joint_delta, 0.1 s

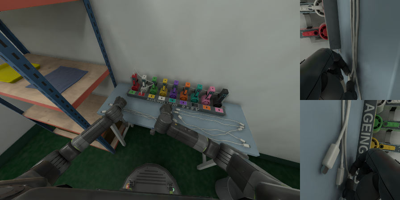R joints 34 20 -66 104 -21 -90 17, 480 -117 3, 37 -67 -64, 88 47 1, 0, tips 18 36 105, 19 59 107, 6 44 72, -10 40 64, -21 39 57. L joints 21 33 -38 106 -12 -65 -1, 525 267 3, 41 65 -64, -84 54 0, 3, tips 16 -33 106, 18 -60 107, 6 -44 71, -10 -40 64, -21 -40 57. Torso joints 292. Base. Camera 90 5 579, 65 4 -76, 5 -100 0

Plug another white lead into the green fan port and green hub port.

R499500500499502500500500t502516491i503484490m500500497r500500497l501500498 L500500500496501503501497t504482490i504517490m500500498r500500498l501500498 B500500500
